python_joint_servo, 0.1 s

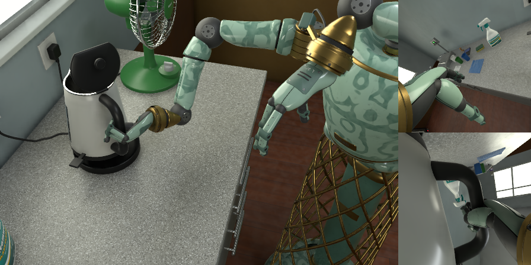R joints 97 53 30 87 -49 74 -130, 540 -380 191, 66 -61 43, 72 68 -13, 0, tips 33 69 72, 16 30 61, 7 26 60. L joints 147 14 75 83 110 83 -114, 404 17 373, 0 0 -100, -100 0 0, 81, tips 13 10 103, 18 -89 104, 3 -89 105. Torso joints 786. Camera 771 278 789, -44 -57 -69, -78 62 -1
right.servo_j([1.692, 0.931, 0.524, 1.516, -0.850, 1.298, -2.274])
right.gripper.move(0.000)
right.move_thumb(0.033, 0.069, 0.072)
right.move_index(0.016, 0.030, 0.061)
right.move_middle(0.007, 0.026, 0.060)
left.servo_j([2.564, 0.246, 1.315, 1.455, 1.921, 1.448, -1.994])
left.gripper.move(0.081)
left.move_thumb(0.013, 0.010, 0.103)
left.move_index(0.018, -0.089, 0.104)
left.move_middle(0.003, -0.089, 0.105)
torso.move(0.786)

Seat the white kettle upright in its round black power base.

right.servo_j([1.718, 0.942, 0.507, 1.532, -0.856, 1.280, -2.305])
right.move_thumb(0.032, 0.069, 0.071)
right.move_index(0.016, 0.030, 0.056)
right.move_middle(0.005, 0.031, 0.057)
left.servo_j([2.566, 0.250, 1.316, 1.464, 1.921, 1.447, -1.989])
